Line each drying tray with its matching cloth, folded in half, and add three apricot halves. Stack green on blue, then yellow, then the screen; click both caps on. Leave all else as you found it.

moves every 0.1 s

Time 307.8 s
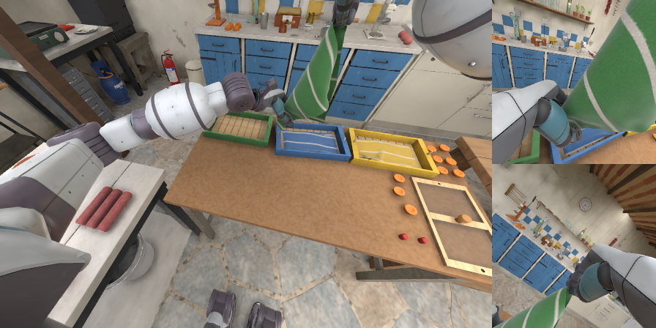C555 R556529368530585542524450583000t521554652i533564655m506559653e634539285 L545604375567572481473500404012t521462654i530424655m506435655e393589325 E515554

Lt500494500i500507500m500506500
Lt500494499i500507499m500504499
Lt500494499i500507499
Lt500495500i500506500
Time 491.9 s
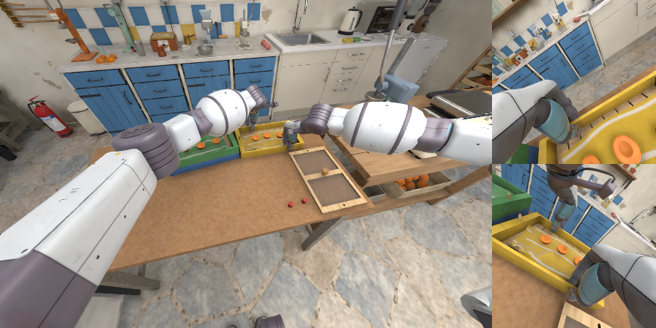C551 R554642396500600500479500598005t522543654i530569655m506569656e648561300 L510642436501600500521500402005t522457654i530431656m506430655e443574319 E488550

Rt501510497i500495498m500496498 Lt500492498i500508497m500502499
Rt502521494i500492496m500495497 Lt502483494i500513495m500504497
Rt503527490i499487494m501492496 L500500500t503475490i499517493m501506495
Lt502477491
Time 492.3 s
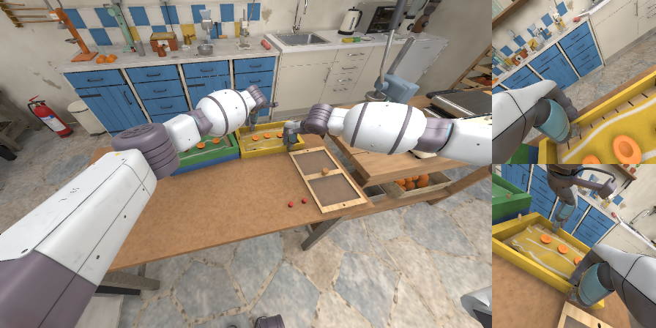C551 R554642396501600500479500598002t521545653i529568654m506568655e648561299 L510642436501600500521500402002t522455653i530433655m506432654e443574319 E488550

Rt503524491 Lt502477491i499518493m500507496
Lm500507497
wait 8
R500499500 L500498500
R500496500 L501496500
R500494500 L501494500
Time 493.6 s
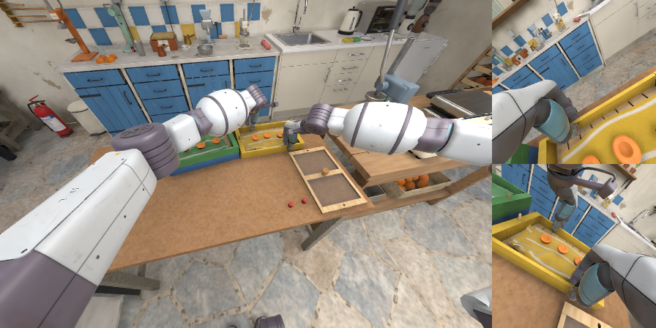C551 R554642396501600500479500598002t521545653i529568654m506568655e648561299 L510642436501600500521500402002t521455653i530433655m506432654e443574319 E488550

R501491500 L501491499
R501490500 L501490499
R501489501 L501488500
R501488500 L501488500
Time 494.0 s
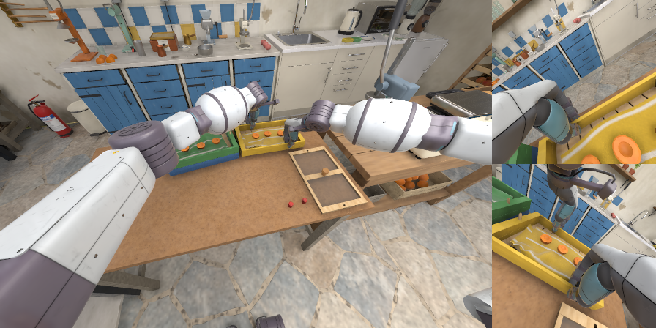C551 R554639396500600500479500598002t521545653i529568654m506568655e648560299 L510639436501600500521500402002t521455653i530433655m506432654e443573319 E488550

R501486500 L501485500
R501483500e503490499 L501483500
R500480501 L501480500
R500477500 L501478499t503476492m500506498e496487503
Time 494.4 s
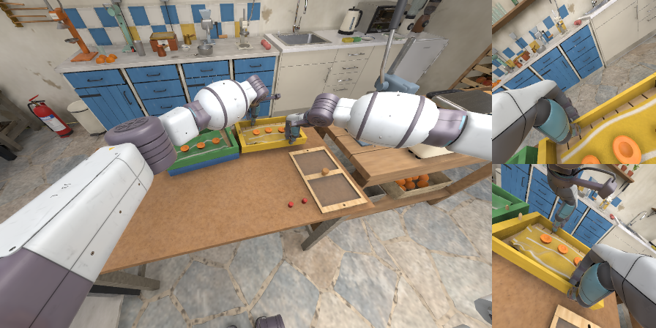C551 R555632396500600500479500598002t521545653i529568654m506568655e649557298 L511632436500600500521500402002t521455653i530433655m506432654e442570320 E488550

R500477499 L500477499e496486503
R500476500 L501476499e497486502
R500476500 L500476500e498488502
R500477500 L500477500
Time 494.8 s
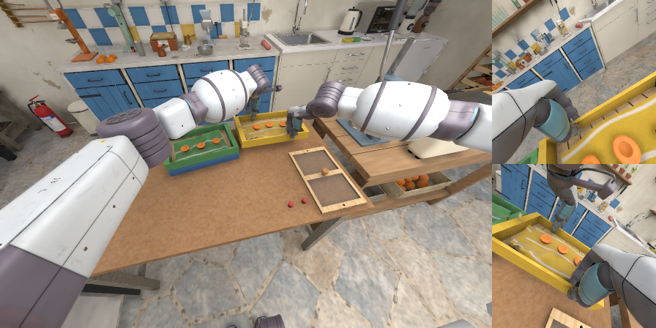C551 R555624396500600501479500598002t521545653i529568654m506568655e650554298 L511624436500600501521500402002t522455653i530433655m505432655e441565321 E488550

R497480499 L498479499
R494481499 L494481498
R489485497 L489485496
R485489496500499500500 L484489495
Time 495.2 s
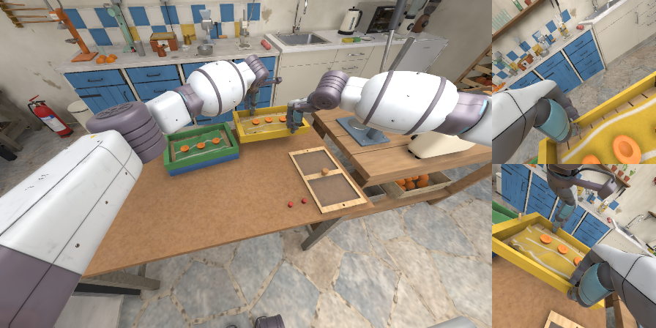C551 R553616396500600500479500598002t521545653i529568654m506568655e650552299 L508616435500600500521500402002t522455653i530433655m505432655e437562321 E488550

R481492496 L480492494
R478494495 L478494494500499500500
R475496494500499500500 L475496493e474497496
R474497494 L473497492499499500500
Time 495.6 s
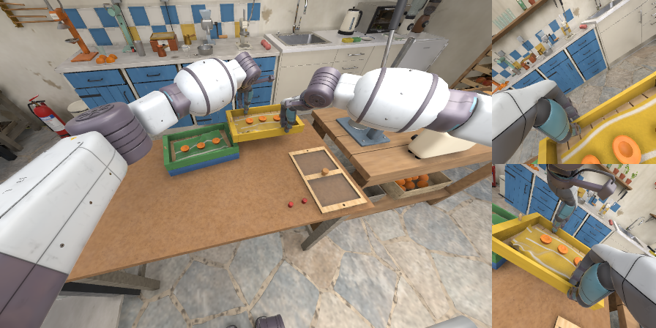C551 R544614394500600500478500598002t521545653i529568654m506568655e647553302 L500614433500600501522501402002t522455653i530433655m505432655e428562320 E488550

R472498494500499500500e486502515 L470497491499499500500
R471498493500499500500e486500515 L469498491
R470499493e484501516 L469499490499499500500
R470500493500499500500e485502515 L469500490499499500500
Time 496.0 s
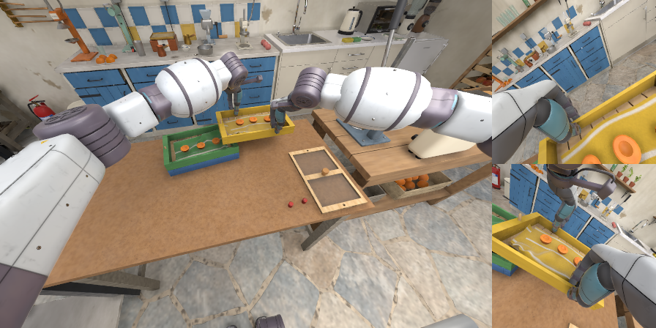C551 R533613391500600500476500597002t521545653i529568654m506568655e641553308 L488614429500600500523500403002t522455653i530433655m505432655e416562317 E488550

R470499493500498500500 L469498491500498500500
R470500493 L469500491
R470500492500499500500 L469500490499499500500
R470500493500499500500 L469499490499499500500e474499488
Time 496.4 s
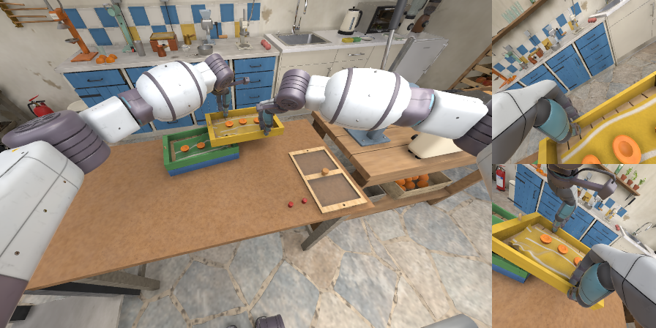C551 R521614389500600500474500597002t521545653i529568654m506568655e634555315 L475614426500600500525500403002t522455653i530433655m505432655e405563312 E488550

R470499493 L469499491e474498488
R470499493500498500500 L469498491500499500500e475499487
R471499493 L469500490499498500500e476501487
R471499494 L469499491e476499486
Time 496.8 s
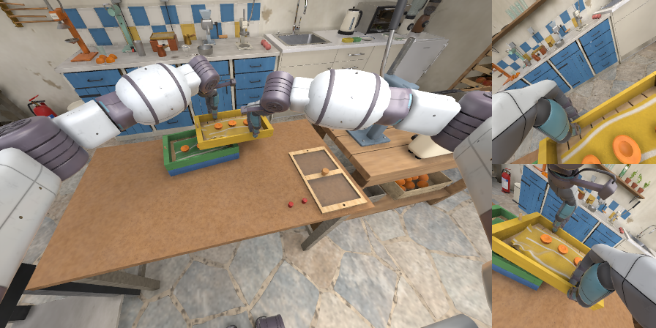C551 R509613386500600501472500596002t521545653i529568654m506568655e627556321 L463613422500600500527500404002t522455653i530433655m505432655e395563307 E488550

R470500493500499500500 L469500491e476500485
R470499493500498500500 L469498491500499500500e477499485
R470499493 L469498490e477499485
R471500492500499500500 L469499490500498499500e478499485
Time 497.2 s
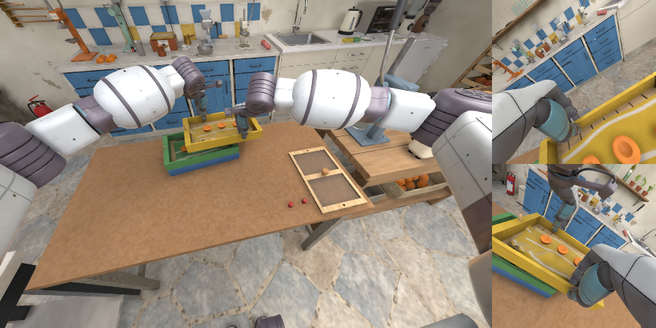C551 R498614383500600500471500596002t521545653i529568654m506568655e618558326 L450613419500600500529500404002t522455653i530433655m505432655e386562302 E488550

R471500492500499500500 L469499491e479500485
R471499493 L469499492500499500500e480499485
R472501493500499500500e477501511 L470500491500499500500e481499485
R473501494500499500500e478500510 L472501491e482500485
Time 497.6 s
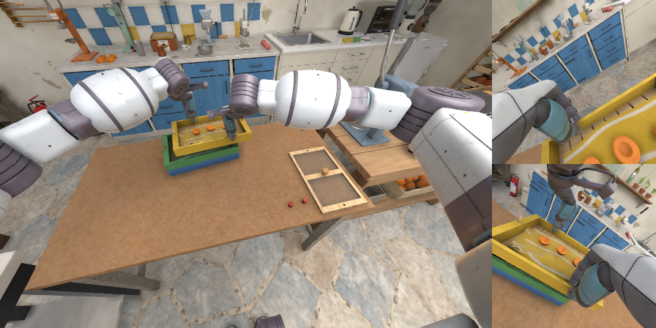C551 R486614381500600500469500595002t521545653i529568654m506568655e608559331 L438614415500600500531500405002t522455653i530433655m505432655e378562296 E488550

R477501494e481501508 L475501493500499500500e485500487
R480504494500499500500e484504507 L479505493499499500500e488501490
R483505496e487505505 L482505495
R486505497500499501500e488504504 L484504495500499500500
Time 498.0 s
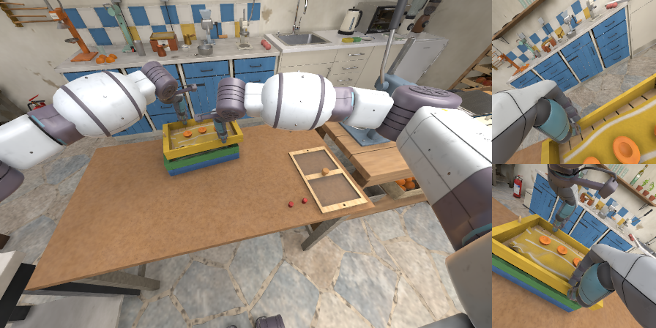C551 R477615379501600500468500595002t521545653i529568654m506568655e601560334 L429615413501600500532500405002t522455653i530433655m505432655e372562291 E488550

R488504497 L487504496
R491504497 L489504496
R494502498 L493502498
R496500499 Lt503476491
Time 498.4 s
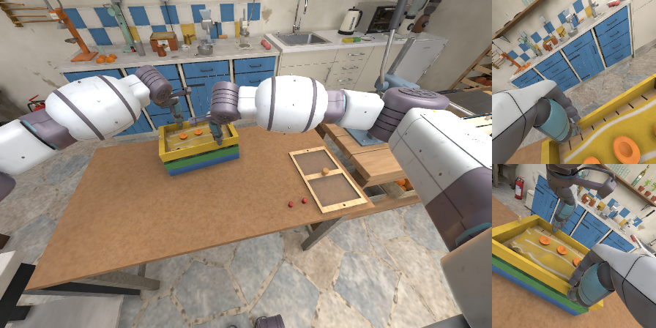C551 R473617378500600500467500595002t521545653i529568654m506568655e598561335 L425617412501600500533500405002t522455653i530433655m505432655e370563288 E488550

L499499500
hold
hold
L500499499
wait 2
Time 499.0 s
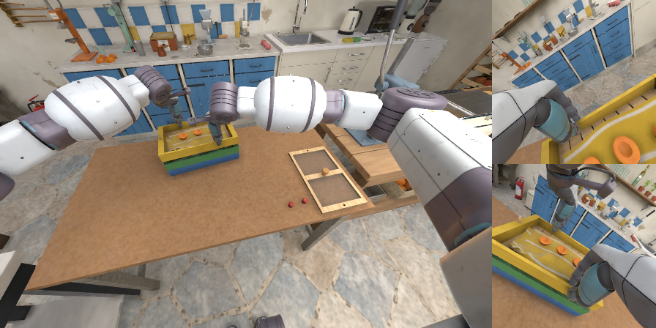C551 R473617378500600500467500595002t521545653i529568654m506568655e597561336 L424617412500600500533500405002t522455653i530433655m505432655e370563288 E488550

hold
R500500500
L500500500
R500501499 L500501500
R500502499 L500502500
L500502499
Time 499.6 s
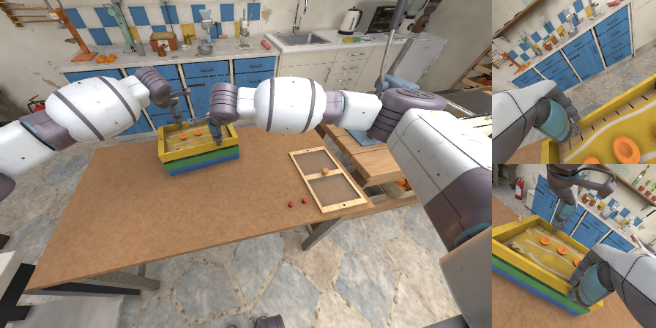C551 R473618378500600500467500594002t521545653i529568654m506568655e597562335 L424618412500600500533500405002t522455653i530433655m505432655e370564288 E488550

R501502500 L500502499
R501502500 L500502500
R501503500 L500502500
R500502500 L500502500
